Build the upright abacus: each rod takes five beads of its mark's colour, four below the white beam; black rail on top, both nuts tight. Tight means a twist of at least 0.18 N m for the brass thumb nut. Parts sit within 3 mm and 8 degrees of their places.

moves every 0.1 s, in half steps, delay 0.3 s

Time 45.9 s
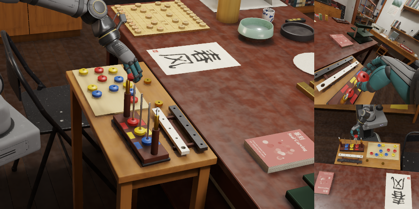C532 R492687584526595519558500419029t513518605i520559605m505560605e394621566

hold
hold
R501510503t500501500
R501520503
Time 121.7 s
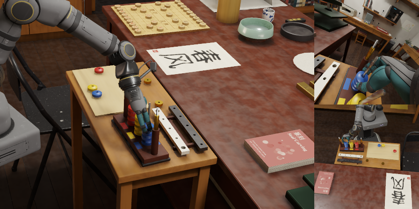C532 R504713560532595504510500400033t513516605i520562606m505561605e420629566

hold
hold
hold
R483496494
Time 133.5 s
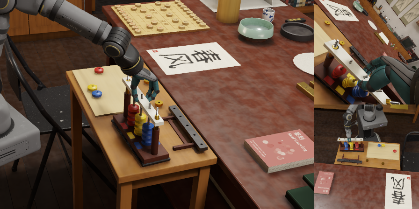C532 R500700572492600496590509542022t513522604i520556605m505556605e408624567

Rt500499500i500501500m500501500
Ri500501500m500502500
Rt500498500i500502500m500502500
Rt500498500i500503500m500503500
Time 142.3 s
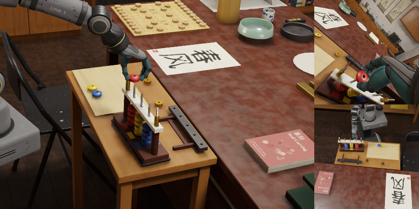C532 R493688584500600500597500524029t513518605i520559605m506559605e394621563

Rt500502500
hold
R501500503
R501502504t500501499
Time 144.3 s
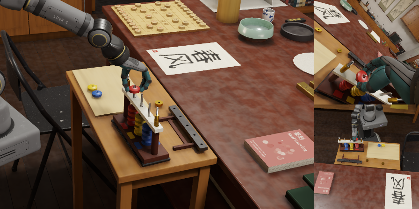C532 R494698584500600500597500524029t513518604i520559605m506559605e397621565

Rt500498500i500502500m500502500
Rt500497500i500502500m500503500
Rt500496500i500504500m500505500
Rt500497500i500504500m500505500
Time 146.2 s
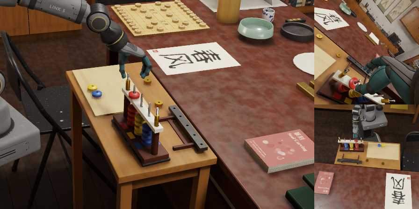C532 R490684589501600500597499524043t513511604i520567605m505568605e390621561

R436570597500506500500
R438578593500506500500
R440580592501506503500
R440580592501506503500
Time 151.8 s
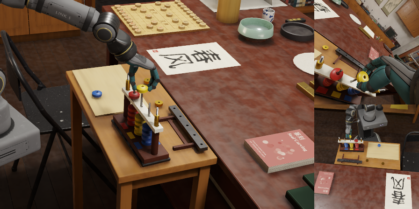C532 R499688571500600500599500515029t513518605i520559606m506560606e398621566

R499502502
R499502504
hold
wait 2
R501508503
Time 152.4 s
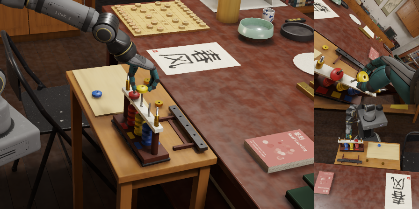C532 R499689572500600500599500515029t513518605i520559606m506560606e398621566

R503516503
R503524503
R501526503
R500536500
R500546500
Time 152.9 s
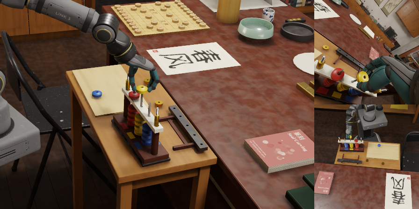C532 R499690572500600500599500515029t513518605i520559606m506560606e399621566

R502548501
R502542501m500499500
R500526500t500501500m500499500
Rt500499500i500501500m500501500
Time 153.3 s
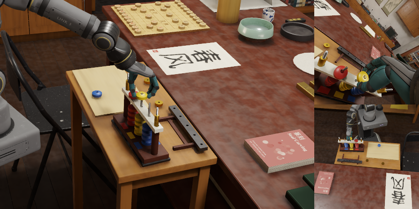C532 R499697572500600500599500515030t513518605i520559606m506560606e401622569

Rt500498500i500502500m500502500
Rt500498500i500503500m500503500
R502500501t500497500i500503500m500503500
Rt500496500i500505500m500505500
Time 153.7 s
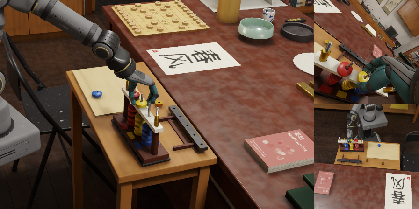C532 R499702572500600500599500515030t513517605i520560606m506560606e403622570

hold
Rm500502499
Rt500500499
hold
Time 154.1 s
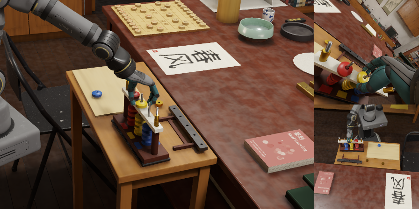C532 R499702572500600500599500515037t513514605i520564606m506564606e403622570

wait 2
R498486514
R495470528
R494456542
R493448548t500498500i500502499m500502500
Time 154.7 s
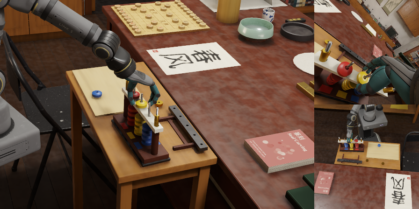C532 R499702572500600500599500515040t513513604i520566606m506566605e403622570

R489442551
R483438551
R470430558500502500500
R457430566500504500500e471498448
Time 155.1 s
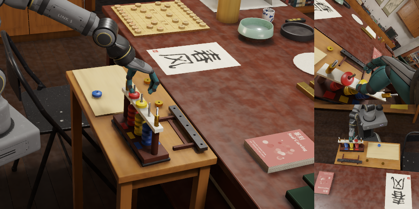C532 R498694580500600500599500515042t512512604i520567605m506567605e399622569

R443454578500506500500
R436490586
R434532586500506500500
R437560582
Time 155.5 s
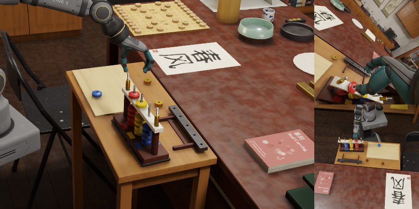C532 R491681592501600500599500513044t512511604i520568605m506568605e393621559

R441578577501506503500
R444584574501506503500
R445586572
R445588572500506500500
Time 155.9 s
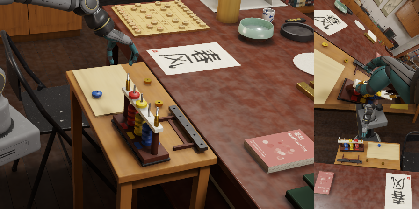C532 R481688605501600499599499510044t512511604i520568605m506568605e391621558

R445588572
R447588571502506501500
R452586564
R458582556
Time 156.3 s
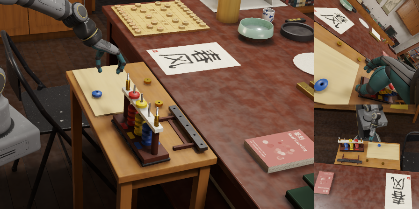C532 R471703618500600499600500507044t512511604i520568605m506568605e393621565

R470574539
R484562522
R494540506
R500518500
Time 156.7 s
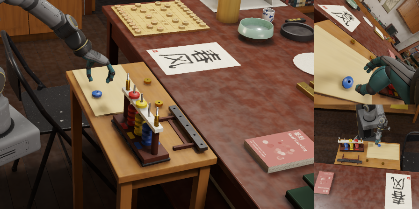C532 R462718630500600500600500504044t512511604i520568605m506568605e396622577

hold
hold
hold
hold
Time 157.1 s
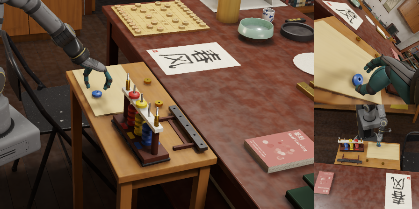C532 R461725631500600500600500505044t512511604i520568605m506568605e397624584

hold
R503498499
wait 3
R500512500
R500524500
R500534500498502499500
R501532498t500503500i500497500m500497500
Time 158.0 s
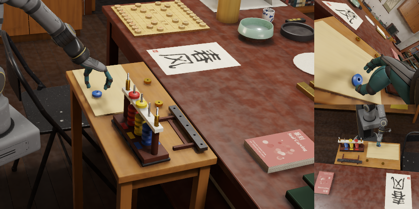C532 R461725631500600500600500505044t512511604i520568605m506568605e397624584

R500524500t500505500i500495500m500495500
hold
R502504501t500504500i500496500m500495500
Rt500504500i500496500
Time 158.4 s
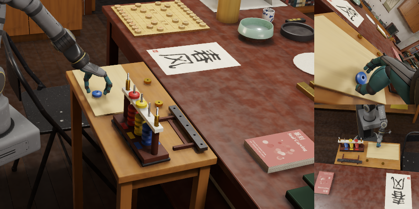C532 R461730631500600499600500504042t513512604i520567605m506566605e398626588

Rt500500501i500500501m499500500
R501498498t500504500i500499500m499498500
R501482498t501509498i500496499m500495499
R502464494t501511498i500494499m500494499
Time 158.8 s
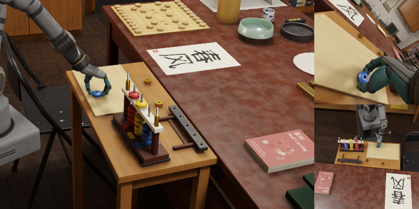C532 R461731631500600499600500504032t513517604i520561605m506561605e398626589

R506444481m500494499
R509434461t500509498i499495499
R515428435
R518426413t500507499i499497500m500496499
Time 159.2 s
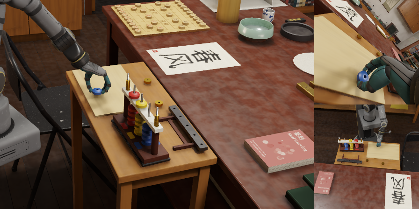C532 R461727631500600499600500504028t513520604i520560605m505560605e398625587

R524426403t500506499i500498500
R527428397t500505499m500497499
R535432400t500503499i500499500
R541436400t500502500m500498499e474508413
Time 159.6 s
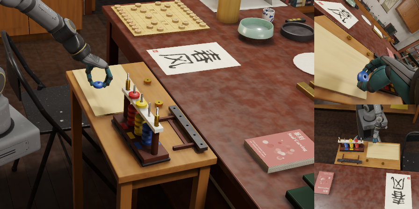C532 R463715619501600500600499504028t513520604i520560605m505559605e394621572

R548438400t500502500i499500500
R553442402
R562446402
R569450405i501499500
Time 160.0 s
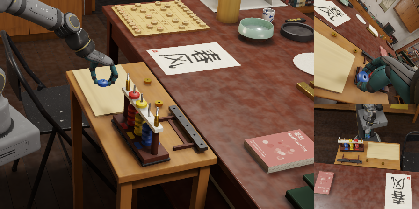C532 R469702601500600500600500504029t513518604i520560605m505559605e388621555

R575456407
R581462409t500504500e529502495
R586466412t500503500
R591472416m500499500
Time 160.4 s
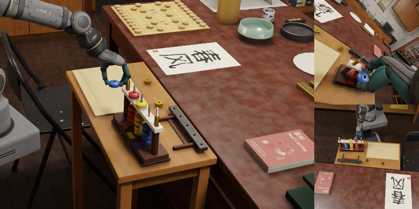C532 R480693583500600500600500504029t513518605i520560605m505559605e387623546

R588476424t500502499i499500500e558504504
R581482434t500501499
R557500454
R537518472t500502500
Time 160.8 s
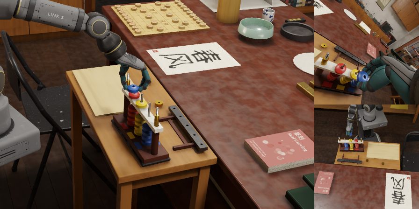C532 R495687568500600500600500504029t513518605i520560605m505560605e393623546

R516520489t500506499i500499499m500497499
Rt500508499i500497499m500496499
Rt500507499
hold
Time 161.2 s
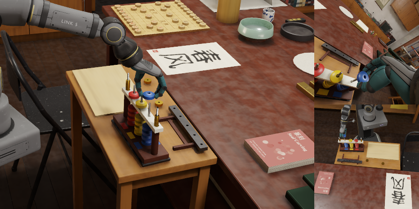C532 R505688560500600500600500504029t513518604i520560605m505560605e402625543

hold
Rt500505499i500498500
Rt500504499i500499500m500497499
R499500502
Rt500503499
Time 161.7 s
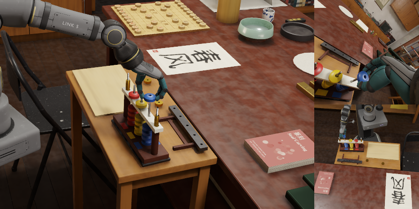C532 R505688559500600500600500504028t513519604i520560605m505560605e403626543

Rt500503500
Rt500504499
Rt500507499i500498500
Rm500497499
R501502503t500506499
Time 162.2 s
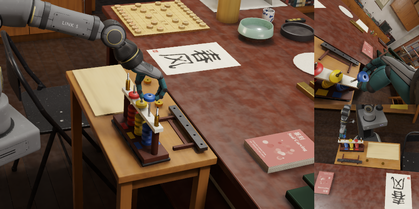C532 R505688559500600500600500504029t513519604i520560605m505559605e403626543

R503508503t500505499
R504516506t500503500
R503522503i499499500
R503528503t500502500m500498500
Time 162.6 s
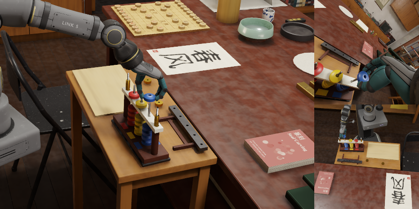C532 R505688560500600500600500504028t513519604i520560605m505560605e403626543

R502536501i499500500
R502546501t500502500
R500550500
R499544502t500501500m500499500
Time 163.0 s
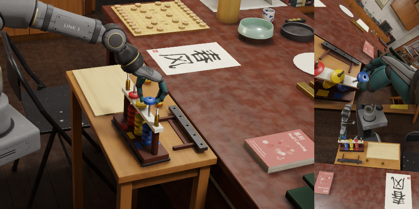C532 R505692560500600500600500504029t513518605i520560605m505559605e404626543

R499528502t500501500
Rt500500499i500501500m500501500
Rt500499500i500502500m500502500
Rt500498500i500503500m500502500
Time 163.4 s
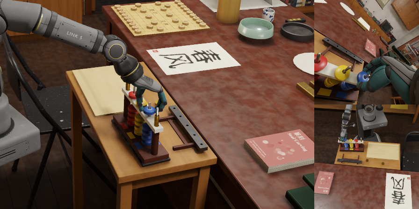C532 R505700560500600500600500504029t513518605i519560605m505560606e407627542

Rt500497500i500503500m500503500
Rt500496500i500504500m500505500
Rm500504500
hold
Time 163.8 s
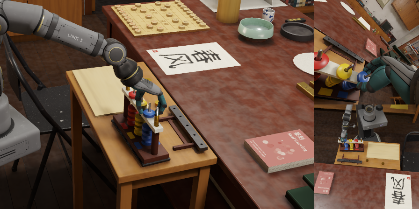C532 R505702560500600500600500504032t513517605i519562605m505561606e407627542

Ri501501500
hold
hold
R496484507
R489468515
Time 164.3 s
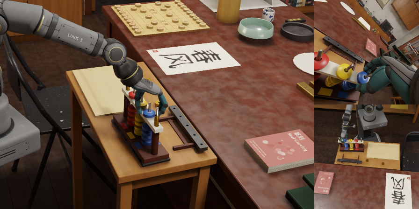C532 R505702560500600500600500504040t513513605i520566605m505566606e407627542

R473460531
R463460543
R463448543
R475428532
R487404515
